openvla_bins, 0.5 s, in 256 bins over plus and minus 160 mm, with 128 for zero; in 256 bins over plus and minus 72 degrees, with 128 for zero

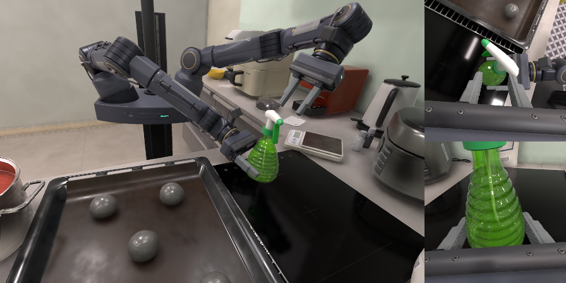R 143 69 607, 67 62 -41, -69 31 -66, 83. L 196 -88 535, -56 82 14, -64 -53 56, 41. Camera 375, 6 -88 -48

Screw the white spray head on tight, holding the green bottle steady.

128 128 128 128 128 128 183 122 119 122 147 109 103 95
